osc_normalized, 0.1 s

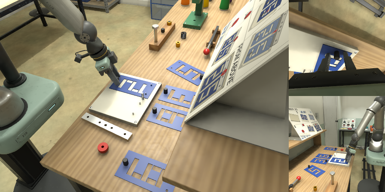R 324 318 39, 29 16 -94, -48 88 0, 36. Base. Camera 745 -244 600, -34 63 -70, 91 42 -6

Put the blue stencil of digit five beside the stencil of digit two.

[0.000, 0.000, 0.022, 0.000, 0.000, 0.000, 0.35, 0.000, 0.000, 0.000]
